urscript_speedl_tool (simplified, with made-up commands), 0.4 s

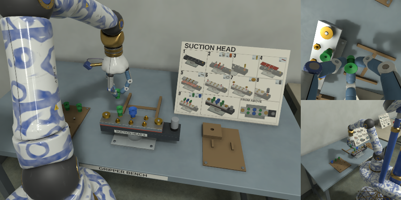R -114 488 717, 0 100 1, 29 -1 96, 17, tips 0 -17 146, 14 8 146, -14 8 146. Base. Camera 1494, 1 59 81, 100 -1 0

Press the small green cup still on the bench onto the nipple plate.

speedl(in_tool([-0.197, -0.058, -0.036, -0.01, 0.02, 0.06]), a=5)
rq_move(250)
set_thumb([0.000, 0.000, 0.000])
set_index([0.000, 0.000, 0.000])
set_middle([0.000, 0.000, 0.000])
set_base([0.000, 0.000, 0.000])
